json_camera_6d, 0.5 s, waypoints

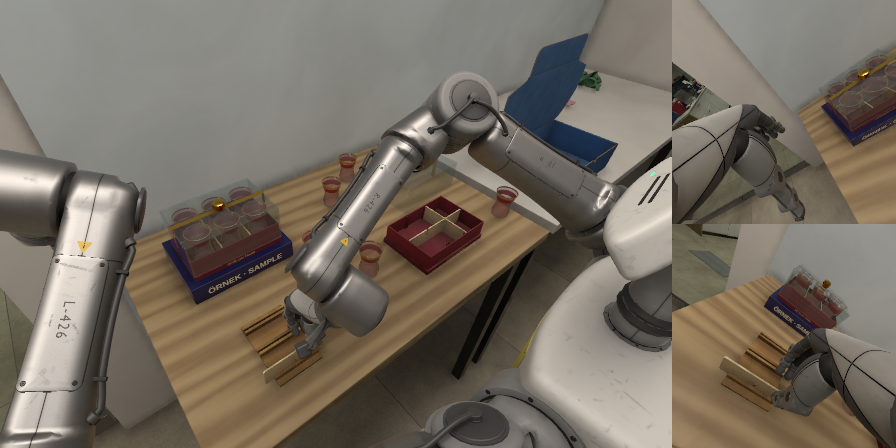R -57 210 708, -2 75 66, -61 -53 59, 26, tips 15 30 134, 26 71 135, 7 72 135, -11 43 71. L -364 64 564, -2 76 66, 66 50 -56, 104, tips 9 10 133, 25 -112 135, 6 -113 135, -11 -113 131. Base. Camera 700, 2 -75 -66
{"right": {"position": [-0.057, 0.210, 0.708], "rotation": [-0.791, 0.391, -0.471, -0.611, -0.528, 0.590], "gripper": 0.026, "thumb": [0.015, 0.030, 0.134], "index": [0.026, 0.071, 0.135], "middle": [0.007, 0.072, 0.135], "ring": [-0.011, 0.043, 0.071]}, "left": {"position": [-0.364, 0.064, 0.564], "rotation": [0.753, -0.421, 0.505, 0.658, 0.502, -0.562], "gripper": 0.104, "thumb": [0.009, 0.010, 0.133], "index": [0.025, -0.112, 0.135], "middle": [0.006, -0.113, 0.135], "ring": [-0.011, -0.113, 0.131]}, "base": [0.000, 0.000, 0.000]}

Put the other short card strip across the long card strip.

{"right": {"position": [-0.057, 0.232, 0.728], "rotation": [-0.786, 0.395, -0.476, -0.618, -0.530, 0.581], "gripper": 0.011, "thumb": [0.017, 0.038, 0.134], "index": [0.026, 0.064, 0.135], "middle": [0.007, 0.063, 0.135], "ring": [-0.011, 0.043, 0.071]}, "left": {"position": [-0.364, 0.064, 0.565], "rotation": [0.753, -0.421, 0.506, 0.658, 0.502, -0.562], "gripper": 0.104, "thumb": [0.009, 0.010, 0.133], "index": [0.025, -0.112, 0.135], "middle": [0.006, -0.113, 0.135], "ring": [-0.011, -0.113, 0.131]}, "base": [0.000, 0.000, 0.000]}
